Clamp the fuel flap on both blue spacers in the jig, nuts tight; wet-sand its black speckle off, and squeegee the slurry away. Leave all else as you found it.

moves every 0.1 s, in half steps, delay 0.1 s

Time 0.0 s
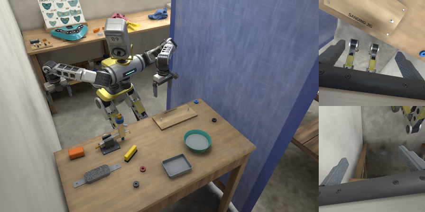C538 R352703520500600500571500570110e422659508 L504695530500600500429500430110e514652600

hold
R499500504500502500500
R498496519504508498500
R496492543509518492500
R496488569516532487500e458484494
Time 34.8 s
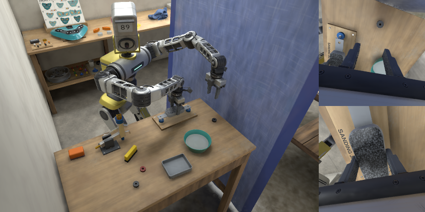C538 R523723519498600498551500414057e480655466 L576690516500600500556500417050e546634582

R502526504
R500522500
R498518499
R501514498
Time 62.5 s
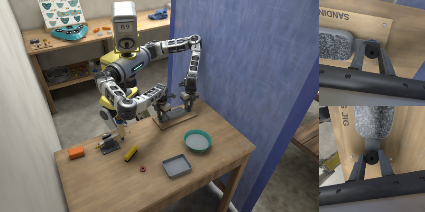C538 R502730509500600500564500424028e463661450 L546730535500600500594500535029e555647601

R501500498500610500500 L500500500500608500500
R501500498500608500500 L500500500500608500500
R501500498500608500500 L502500501500608500500e500502503
R501500498500608500500 L502500501500608500500
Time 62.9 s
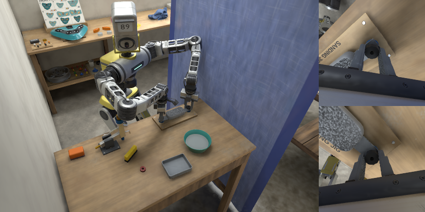C538 R502730509500600500488500401028e463661450 L546730535500600500590500456029e556649602

R501500498500608500500e500498500 L502500501500608500500
R501500498500608500500 L502500501500608500500
R501500498500610500500 L503500500502608501500
R500500497501610498500 L503500500502608501500
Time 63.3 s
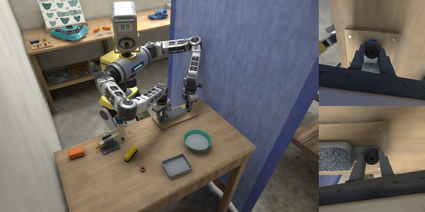C538 R502730509500600500426500433028e463662450 L546730535500600500538500408029e556650602

R500500497501600498500 L503500500500600500500
R500500497500562500500 L503500500500562500500
R500500497500522500500 L503500500500522500500e498492499
R500500497500504500500
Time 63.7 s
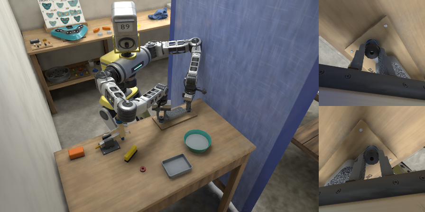C538 R502730509500600500400500505028e462664450 L546730535500600500462500407029e557652603

hold
R500500497500500500512 L501500498500500500512
hold
hold
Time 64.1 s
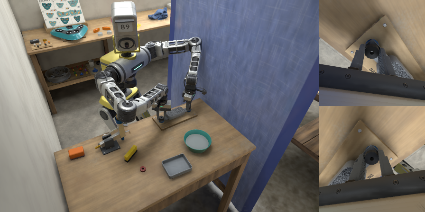C538 R502730509500600500400500507039e462664450 L546730535500600500460500408037e556651602

L500500500
R500500500500492500500e502490501 L500500500500492500500
R500500500500454500500 L500500500501454498500
R500500500500412500500 L500500500501414498500
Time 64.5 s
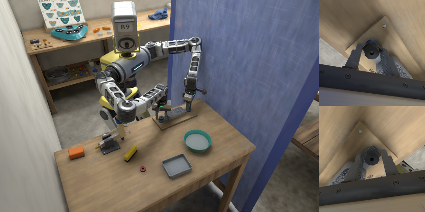C538 R502730509500600500400500506040e462663450 L546730535500600500461500408041e556651602

R500500500500394500500 L500500500500396500500
R500500500498392499500 L500500500498392499500
R500500500498392499500 L500500500498390499500
R500500500500392500500e502492501 L500500500500392500500e497488497
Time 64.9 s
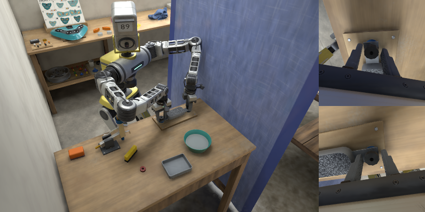C538 R502730509500600500422500437040e462662450 L546730535500600500534500406041e556651602

R500500500500392500500 L500500500500392500500
R500500500500392500500 L500498500500392500500
R500500500500392500500 L499500502500392500500
R502500501500392500500e502492501 L500500500498392499500e497486497
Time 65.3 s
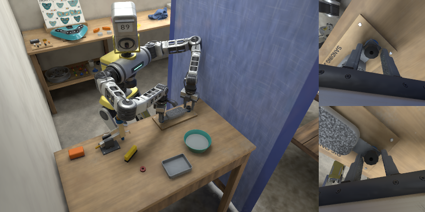C538 R502730509500600500493500400040e462661450 L546730535500600500592500461041e556649601

R500500500500392500500 L500500500498392499500
R500500500500392500500 L500500500500392500500
R500500500500392500500 L500500500500392500500
R500500500500392500500 L501498498500392500500
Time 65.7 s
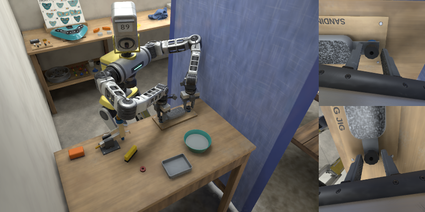C538 R502730509500600500569500427040e463661450 L546730535500600500591500540041e555647601

R500500500500392500500e500492500 L500500500500392500500e497488495
R500500500500392500500 L500500500500392500500
R500500500500392500500 L500500500500392500500
R500500500500392500500 L500500500500392500500e495486493
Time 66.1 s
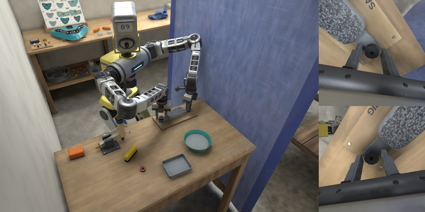C538 R502730509500600500600500500040e463660451 L546730535500600500533500595041e555645600

R500500500500392500500 L500500500500392500500
R500500500500392500500 L498500499500392500500
R500500500500392500500e500492500 L500500500500392500500
R500498500500400500460 L500500500500400500460
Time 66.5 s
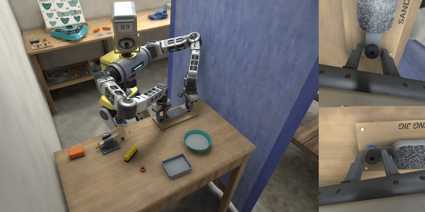C538 R502730509500600500575500566040e463660451 L546730535500600500462500593041e554642599

R500498500500438500500 L499500502500438500500
R498500499500478500500 L501500498500478500500
hold
R498500499500508500500 L501500498500508500500
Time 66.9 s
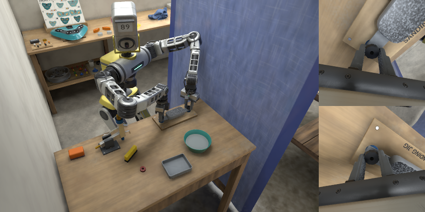C538 R502730509500600500525500597028e463659451 L546730535500600500417500556029e553640598

R498500499500546500500 L501500498500546500500
R498500499500588500500 L501500498500586500500e503506503
R498500499502606501500 L501500498500606500500
R498500499502610501500 L500500500500610500500
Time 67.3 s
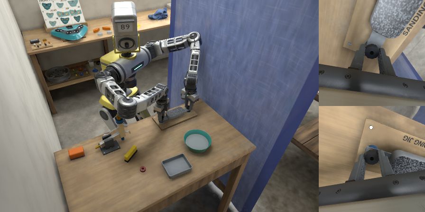C538 R502730509500600500556500583028e463659451 L546730535500600500440500580029e554641599

R498500499500610500500e498498499 L500500500500610500500
R500500500500610500500 L500500500500608500500
R500500500500610500500 L500500500500608500500
R500500500500608500500 L500500500500608500500e502508501
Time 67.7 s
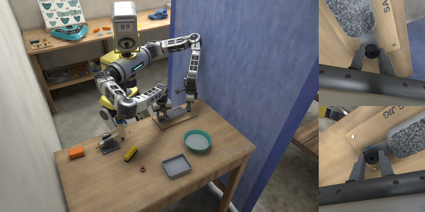C538 R502730509500600500597500526028e463660451 L546730535500600500508500600029e555644600

R500500500500608500500 L500500500500608500500
R500500500500608500500e500502500 L500500500500608500500
R501500498500608500500 L500500500500608500500
R501500498500608500500 L500500500500610500500
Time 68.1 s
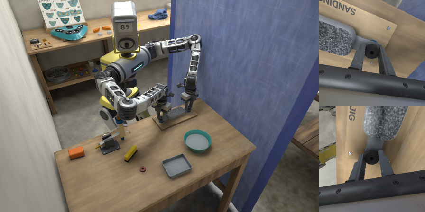C538 R502730509500600500578500438028e463661450 L546730535500600500584500554029e555647601

R501500498500608500500e498500499 L500500500502610501500e502506501
R501500498500608500500 L500500500502608501500
R501500498500610500500 L500500500500608500500
R501500498501610498500 L500500500500608500500
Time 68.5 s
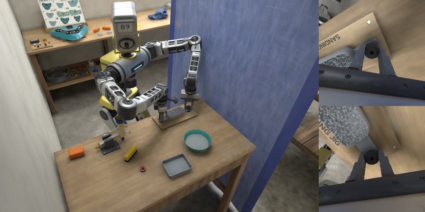C538 R502730509500600500509500400028e463661450 L546730535500600500597500475029e556649601

R501500498501608498500e498500499 L500500500502608501500e502504501
R501500498500608500500 L500500500502608501500
R501500498502608501500 L500500500502608501500
R503500497502608501500 L500500500502608501500
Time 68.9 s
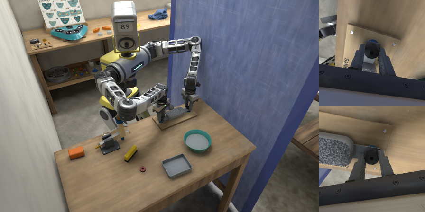C538 R502730509500600500441500420028e463662450 L546730535500600500556500417029e556650602

R503500497500610500500 L501500498502608501500e500500500
R501500496498602499512 L501500498502600501512
R500500497498562499500e498496499 L501500498500562500500
R500500500500522500500 L501500498501522498500
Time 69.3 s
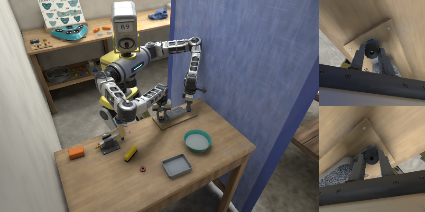C538 R502730509500600500400500497039e462664450 L546730535500600500470500405029e556651603

hold
R500500500500492500500 L499500502500492500500
R500500500500454500500 L500500500500454500500
R500500500500414500500 L500500500500414500500
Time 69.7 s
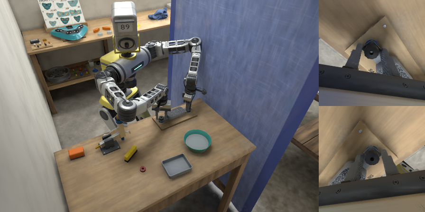C538 R502730509500600500400500506040e462663450 L546730535501600500461500408041e556652602

R500500500500396500500 L500500500500396500500
R500500500500392500500e500492500 L500500500500392500500e498490499
R500500500500392500500 L500500500500392500500
R500500500500392500500 L500500500500392500500
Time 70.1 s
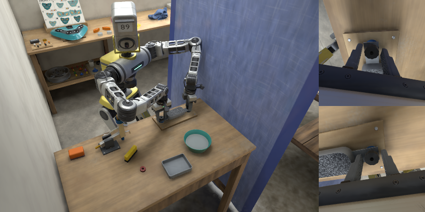C538 R502730509500600500422500437040e462662450 L546730535500600500534500406041e556651602

R500500500500392500500 L500500500498392499500e498492499
R500500500500392500500 L500500500498392499500
R500500500500392500500 L500500500500392500500
R500500500500392500500e500492500 L502500501500392500500e497488495
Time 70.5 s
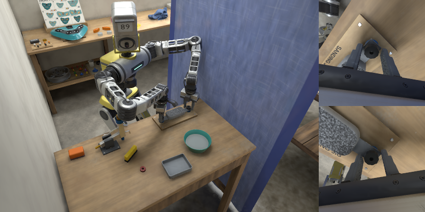C538 R502730509500600500483500402040e463662450 L546730535500600500587500451041e556649602

R500500500501392498500 L500500500500392500500
R500500500501392498500 L498500499500392500500
R500500500500392500500 L500500500500392500500
R500500500500392500500e503492503 L500500500500392500500e495484493
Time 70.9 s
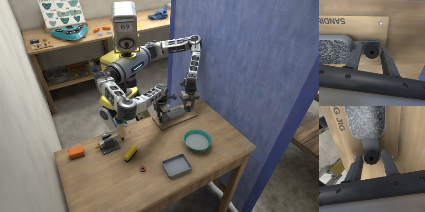C538 R502730509500600500560500420040e462661450 L546730535500600500595500531041e555647601

R500500500500392500500 L499500502500392500500
R500500500498392499500 L500498500501392498500
R500500500498392499500 L500500500501392498500
R500500500500392500500 L500500500500392500500
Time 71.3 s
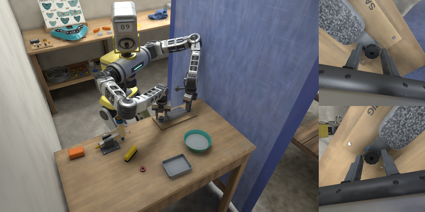C538 R502730509500600500600500500040e463660451 L546730535500600500533500595041e555644600

R500500500500392500500e500492500 L500500500498392499500
R500500500500392500500 L500500500498392499500
R500500500500392500500 L500500500500392500500
R500500500500398500460 L500500500500400500460
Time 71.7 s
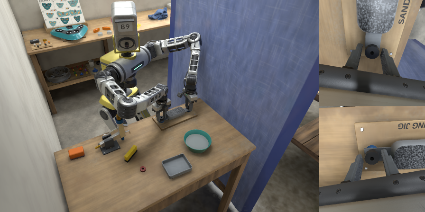C538 R502730509500600500568500573040e463659451 L546730535500600500453500588041e554642599

R501500498500436500500 L500500500500438500500e495490493
L500500500500478500500
hold
hold
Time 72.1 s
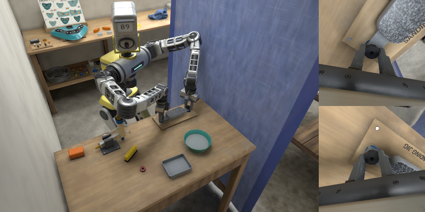C538 R502730509500600500526500597029e463659451 L546730535500600500417500556028e553640598

hold
R500500497499546502500 L500500500500546500500
R500500497499592502500e502496501 L500500500500592500500
R500500497500608500500 L500500500500606500500
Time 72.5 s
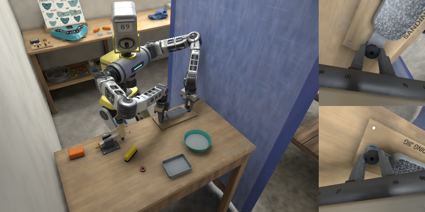C538 R502730509500600500538500592029e463659451 L546730535500600500426500567028e553641598

R500500497500610500500 L501500498500608500500
R500500497500612500500 L501500498502608501500
R501500498500612500500 L501500498502608501500e502506501
R500500500500610500500e502498501 L501500498500608500500
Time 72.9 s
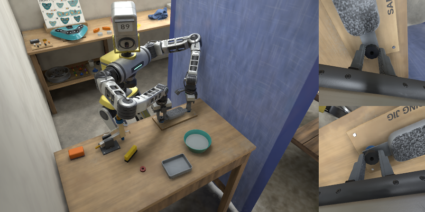C538 R502730509500600500597500526029e463660450 L546730535500600500508500600028e555644600

R500500500500610500500 L501500498500608500500
R501500498500608500500 L501500498500608500500
R501500498502608501500 L501500498500608500500
R501500498502608501500e498498499 L501500498500608500500
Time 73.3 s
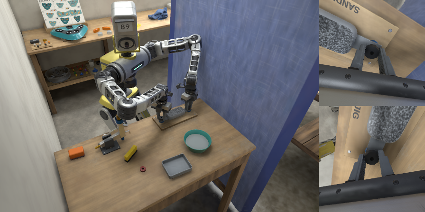C538 R502730509500600500585500447029e463660450 L546730535500600500578500562028e555646601

R501500498500608500500 L501500498500608500500
R501500498500610500500 L501500498500608500500
R501500498502610501500 L501500498500608500500e500502500
R501500498502608501500 L501500498500608500500
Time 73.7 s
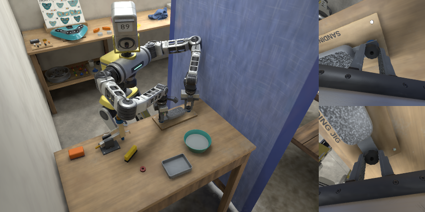C538 R502730509500600500518500402029e462661450 L546730535500600500599500485028e556649602

R501500498500608500500 L501500498500610500500
R501500498500608500500 L501500498500610500500
R501500498502608501500e497502497 L500500500500610500500
R500500497502610501500 L502500501500612500500
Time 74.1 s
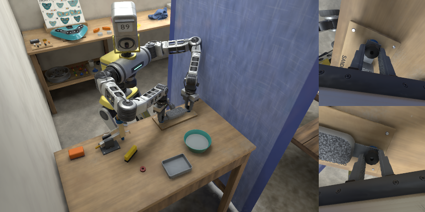C538 R502730509500600500450500414028e462663450 L546730535500600500566500424029e556650602

R498500499500612500500 L503500500500612500500e500502500
R498500499500612500500 L500500500500612500500
R500500500500604500500e500502500 L498500499500604500500
R500500500500566500500 L498500499500566500500
